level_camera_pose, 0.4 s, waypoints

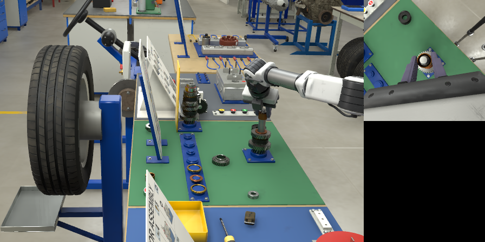R 304 576 1487, 26 81 52, 90 0 -45, 30. Base. Camera 748, 1 38 92, 100 -4 0
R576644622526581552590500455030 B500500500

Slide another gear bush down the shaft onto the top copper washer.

R576653622526582552590500455000
